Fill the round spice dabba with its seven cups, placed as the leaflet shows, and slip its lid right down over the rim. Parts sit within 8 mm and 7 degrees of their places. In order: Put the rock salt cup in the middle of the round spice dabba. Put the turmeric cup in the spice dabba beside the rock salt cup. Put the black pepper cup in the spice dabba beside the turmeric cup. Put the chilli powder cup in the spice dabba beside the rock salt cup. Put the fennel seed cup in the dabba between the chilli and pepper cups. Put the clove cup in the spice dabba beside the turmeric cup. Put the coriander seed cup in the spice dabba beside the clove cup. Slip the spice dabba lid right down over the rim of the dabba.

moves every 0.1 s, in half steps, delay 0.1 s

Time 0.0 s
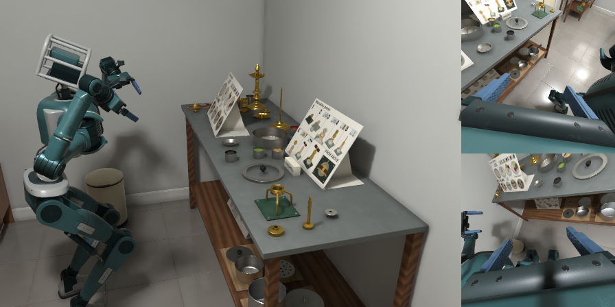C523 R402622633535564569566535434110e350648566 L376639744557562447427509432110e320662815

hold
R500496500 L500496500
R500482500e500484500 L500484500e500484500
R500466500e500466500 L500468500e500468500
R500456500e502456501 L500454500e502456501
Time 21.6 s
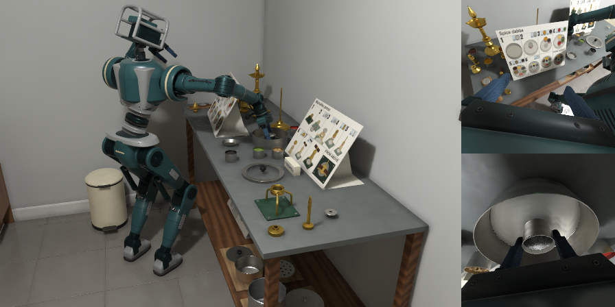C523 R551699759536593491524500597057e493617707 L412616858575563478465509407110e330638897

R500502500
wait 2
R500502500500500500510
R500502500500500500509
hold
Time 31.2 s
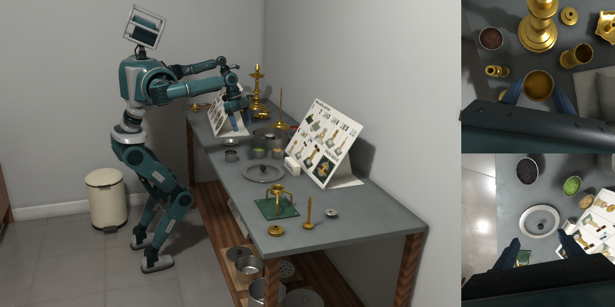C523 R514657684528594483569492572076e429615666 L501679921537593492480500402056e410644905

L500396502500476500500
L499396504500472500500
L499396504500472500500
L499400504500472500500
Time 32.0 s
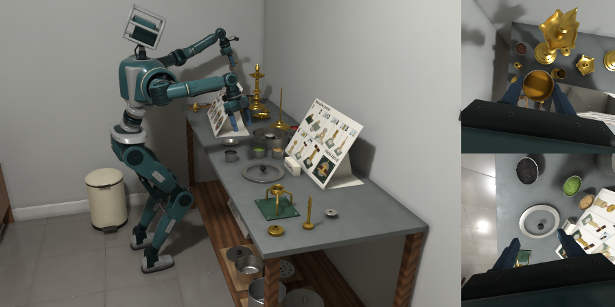C523 R514657684528594483569492572076e429615666 L500637922537593506518499402056e416621903

hold
L500500500500500500500
hold
hold
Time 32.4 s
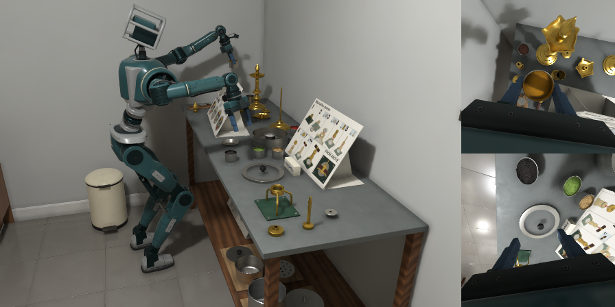C523 R514657684528594483569492572076e429615666 L500634922536593508522500402056e417619902

B500498499
B499494495
B498489491
B497484488
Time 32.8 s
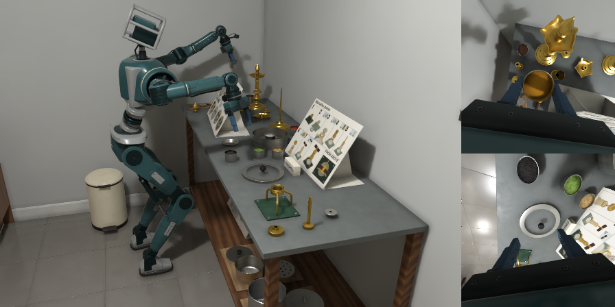C523 R514657683528594483570492571076e428615665 L502634921537593508521500402056e418619900

B497480486
B496477483
B495474480
B495471477
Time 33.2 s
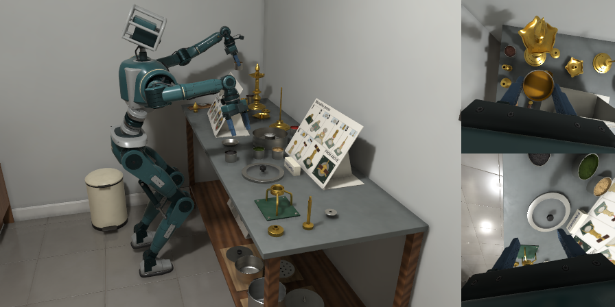C523 R512657669528594482573492568076e425615655 L510634907537593506517500401056e425619891

L500498498 B494468475
B494466474
B494464473
B493463472
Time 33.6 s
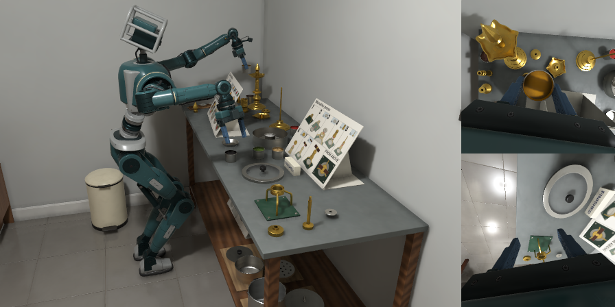C523 R506657645526594480578492562076e419615638 L522634883537593503509500400056e436619873

B493463472
B493464472
B493464473
B494465474
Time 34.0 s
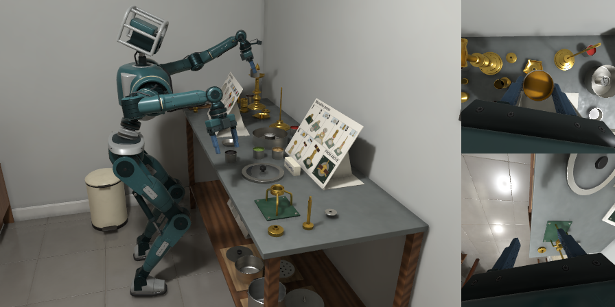C523 R497657619524594478583492556076e410615619 L534634855537593500501500400056e447619852

B494467475
B494470476
B495472478
B496475481
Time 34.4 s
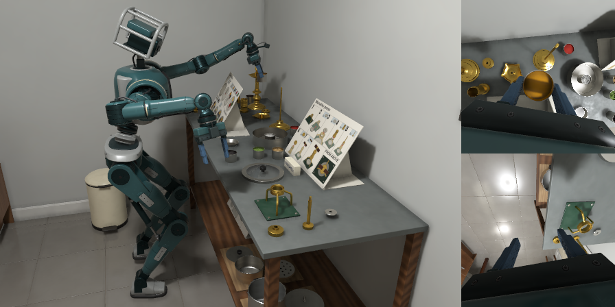C523 R488657595523594476587492549076e401615603 L542634828537593497493500400056e456619832

B496479484
B497483487
B498487490
B499491493
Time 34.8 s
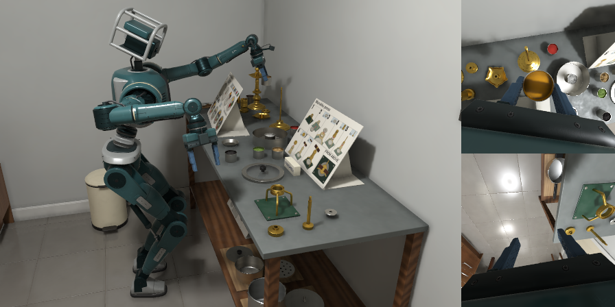C523 R480657581521594475589492544076e394615593 L547634810537593496488500401056e461619818

B499495496
B500497498
B501496497
B502491493
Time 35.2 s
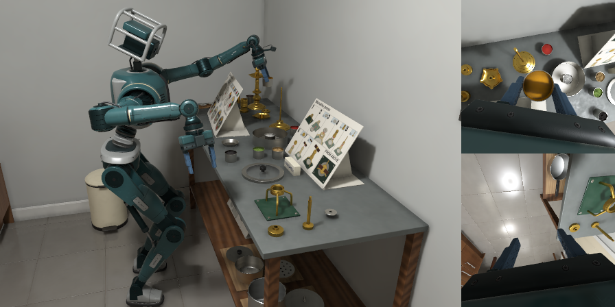C523 R478657577521594474590492543076e392615590 L548634805537593495486500401056e462619814

B503486489
B504482486
B504478484
B504474481
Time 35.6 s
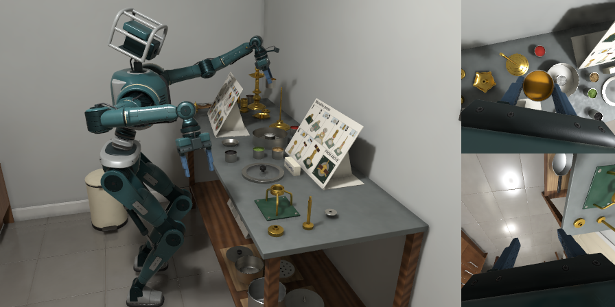C523 R475657569520594474591492540076e390615584 L552634795537593494483500401056e467619807

B505471479
B506468476
B507466475
B507465474
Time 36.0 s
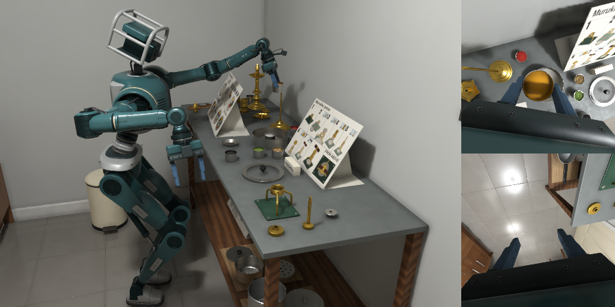C523 R469657551518594472594492534076e384615572 L560634772536593491477500403056e475619789

B506464473
B506463472
B507463472
B507463472
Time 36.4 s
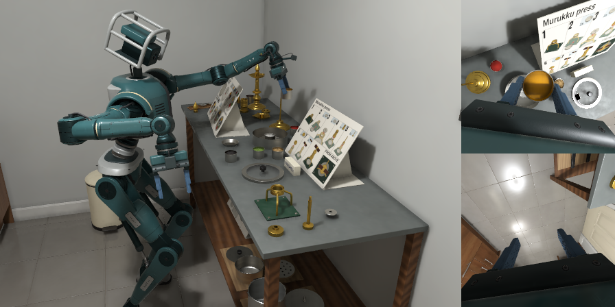C523 R459657529516594471596492527076e376615557 L568634742535593488469500405056e485619766

B506464473
B506466474
B506469476
B505471478
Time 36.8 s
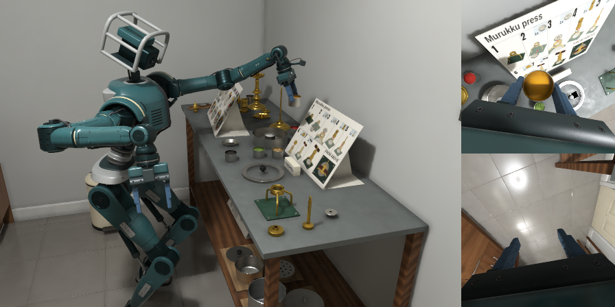C523 R446657508514594470598492518076e367615543 L573634711534593486461500408056e493619742

B505474481
B504478483
B504482486
B503486489
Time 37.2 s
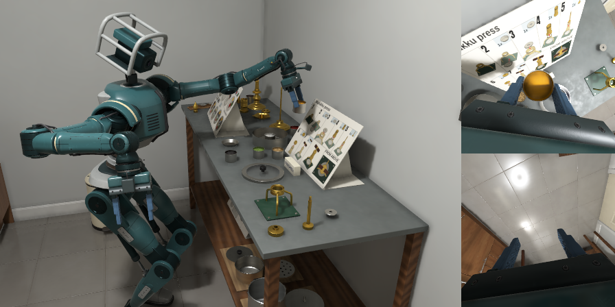C523 R437658494512594469599492512076e359615533 L575634688533593484456500410056e497619724

B502490493
B501494496
hold
hold
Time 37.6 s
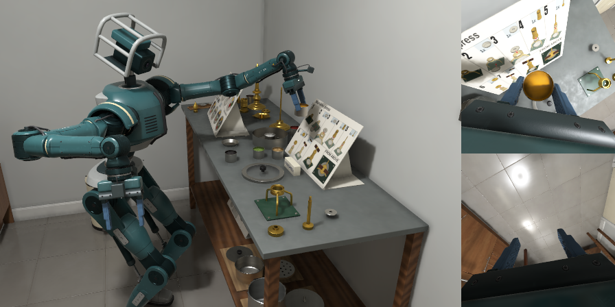C523 R432657488511594469599492510076e356615530 L576634679533593483453500412056e498619717

hold
hold
hold
L497508520500494500500
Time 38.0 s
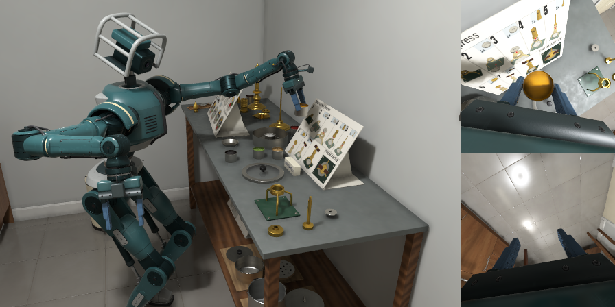C523 R432657488511594469599492510076e356615530 L576634679533593483453500412056e498619717

L495516541500488500500
L492526566500482500500
L490534583500476500500
L489538593498472501500
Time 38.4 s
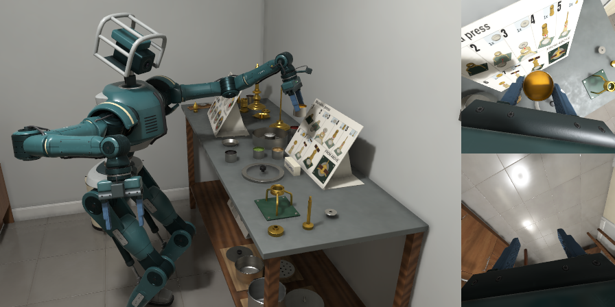C523 R432657488511594469599492510076e356615530 L575637687535593486461500408056e497623724

L488540595498472501500
L488542595500472500500
L488544595501472502500
L488544595501472502500
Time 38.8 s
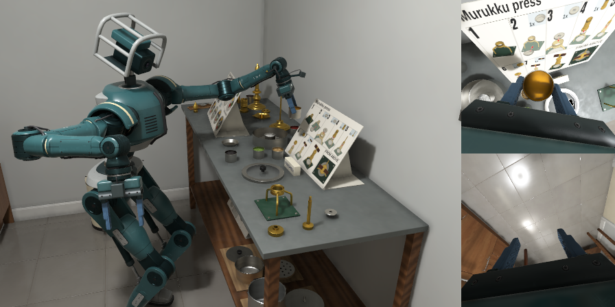C523 R432657488511594469599492510076e356615530 L572646708537593493481500402056e492630740

L488544595500472500500
L485546594500472500500
L487548594500472500500
L487550594500472500500
